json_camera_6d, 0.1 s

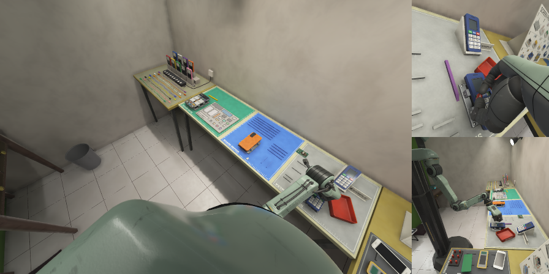R 568 292 721, 0 62 79, 99 9 -7, 2, tips 23 41 128, 25 70 130, 8 54 76, -13 51 67. Base. Head 40 52. Camera 805, 0 -62 -78
{"arm": {"position": [0.568, 0.292, 0.721], "rotation": [0.115, -0.783, 0.612, 0.993, 0.090, -0.072], "gripper": 0.002, "thumb": [0.023, 0.041, 0.128], "index": [0.025, 0.070, 0.130], "middle": [0.008, 0.054, 0.076], "ring": [-0.013, 0.051, 0.067]}, "base": [0.000, 0.000, 0.000], "head": [0.701, 0.901]}

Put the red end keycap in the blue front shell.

{"arm": {"position": [0.568, 0.292, 0.721], "rotation": [0.125, -0.779, 0.614, 0.992, 0.097, -0.079], "gripper": 0.000, "thumb": [0.023, 0.045, 0.126], "index": [0.025, 0.067, 0.128], "middle": [0.008, 0.054, 0.076], "ring": [-0.013, 0.051, 0.067]}, "base": [0.000, 0.000, 0.000], "head": [0.700, 0.901]}
